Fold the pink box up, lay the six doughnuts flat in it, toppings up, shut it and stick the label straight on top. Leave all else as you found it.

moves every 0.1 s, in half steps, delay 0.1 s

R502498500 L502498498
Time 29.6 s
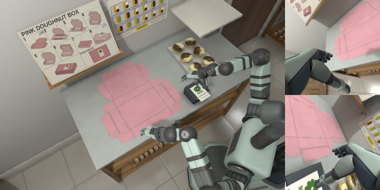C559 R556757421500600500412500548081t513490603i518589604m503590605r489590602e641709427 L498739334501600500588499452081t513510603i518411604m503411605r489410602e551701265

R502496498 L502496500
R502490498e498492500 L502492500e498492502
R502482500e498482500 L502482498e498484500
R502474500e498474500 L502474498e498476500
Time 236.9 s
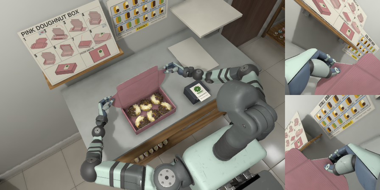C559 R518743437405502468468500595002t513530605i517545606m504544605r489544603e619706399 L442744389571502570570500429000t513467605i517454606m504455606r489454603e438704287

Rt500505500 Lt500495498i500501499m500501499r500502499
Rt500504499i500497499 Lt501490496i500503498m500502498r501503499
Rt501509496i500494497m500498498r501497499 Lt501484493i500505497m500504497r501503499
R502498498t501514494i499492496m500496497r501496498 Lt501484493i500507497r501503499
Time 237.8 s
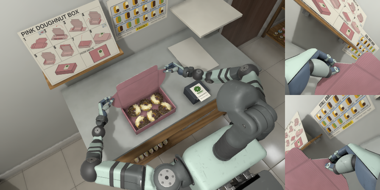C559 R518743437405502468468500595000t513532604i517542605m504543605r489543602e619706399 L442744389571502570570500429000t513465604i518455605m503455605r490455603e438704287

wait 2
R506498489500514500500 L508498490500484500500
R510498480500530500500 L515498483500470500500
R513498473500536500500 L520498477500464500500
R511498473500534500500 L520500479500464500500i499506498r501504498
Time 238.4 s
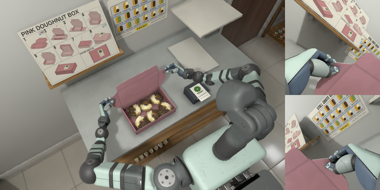C559 R518743436402502478478500598000t513532604i517542605m504543605r489543603e621706399 L443744388563501578578500437000t513465604i518455605m503455605r489455603e438703284

R507500474500534500500e497522496 L521500483500466500500
R503500473500536502500e489532496 L523500485500466500500e504520499
R502500469500534502500 L527502484500466500500
R499500465500534500500t502513495m500496499r501496498 L530502486500466500500
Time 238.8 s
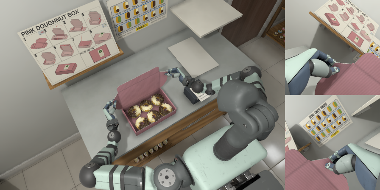C559 R520743431400502509509500600000t512533604i517542605m504543605r489544603e620711398 L447744384536502593593501463000t513465604i518455605m503455605r489455603e438706282

R494500462500534500500 L534502489500466500500
R490502461500532502500e436570485 L537504490500468498500e522562548
R484502464500526502500e451588471 L536504497500474498500e528580527
R486502470500520500500e471598457 L532506497500480500500e535594501
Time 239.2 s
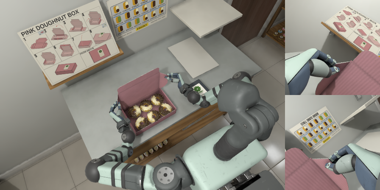C559 R520743425405502531531500595000t513533604i517542605m503543605r489543602e612720396 L452744382515502599599500485000t513465604i518455605m503455605r490455602e441714289

R484502471500518502500e481608439 L531504500502484500500e546606484
R486502474500518502500e481616418 L529504500502484500500e562616475
R493504475502520500500r500498499e472618395 L532508495500482500500e586626472
R495510466502522500500e460606384 L539514490500482500500t501486494m501507497e606622478
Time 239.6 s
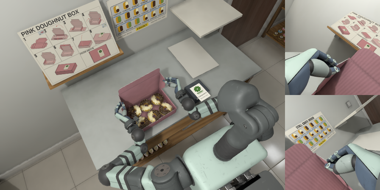C559 R518744420411502545545501589000t513532604i517542605m503543605r490542602e607743383 L456745381500502600600500500000t513466605i518455605m503454606r490455603e450736286

R506520458500516500500e472578394 L540526475500486500500e596592472
R515530452500508500500m500494497r500499500e501552414 L539536463500494500500e571558459
R518540451e519538427 L539544461e555540450
R519544453e528532429 L535548464e550530445
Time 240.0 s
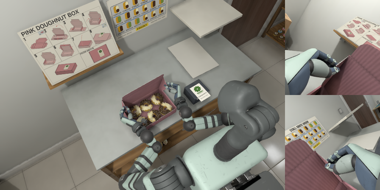C559 R521748412417502556556500583000t512532604i517543606m503544606r489542602e603761361 L462749375488501599599500512000t513465604i518454605m504452606r489454603e469756278

R518550458e530526430 L532552467e548524445
R515554462e529520431 L528556470e548520447
R513556467e527516433 L525560474t503486496m500509496e547516451
R512558471r501498499e524510446 L520560477e539510459
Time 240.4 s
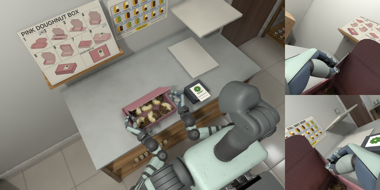C559 R526760403417502556556500583000t512532604i517544606m502544606r489541602e611767342 L468761366487501599599500513000t512466604i518453606m504452606r490456602e482763264

R510554480500494500500e525502472 L512556481498506500500e516500468
R512548487500490500500e529496494 L505548485498510500500t505486495i499509496r500501500
R509532492500490500500 L502530491
R501514494m501492496 L504512497500506498500
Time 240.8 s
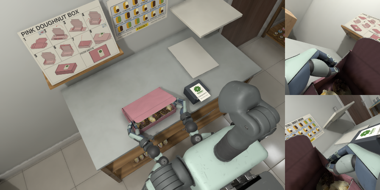C559 R530770399416502554554500584000t511532604i517544606m502545606r490540601e616767339 L470772362491502600600501509000t511465605i518453605m504452606r490459601e484762259

hold
hold
R502498498500500500500 L504500501500502500500
hold
